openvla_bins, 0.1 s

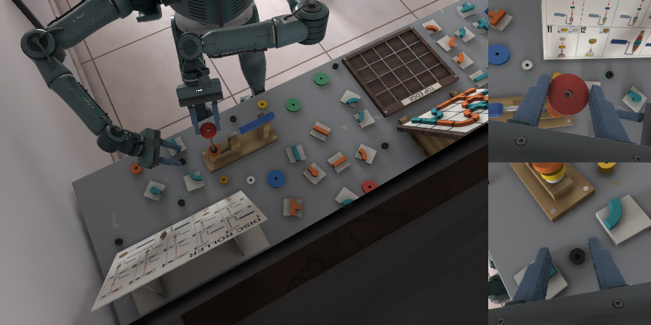R -214 -23 1001, 71 20 67, 4 94 -34, 42. L -98 -93 842, 15 89 44, -98 20 -6, 45. Base. Camera 981, -2 -34 -94

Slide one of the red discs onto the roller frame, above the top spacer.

128 128 128 128 128 128 98 128 129 132 128 128 128 79 128 128 128
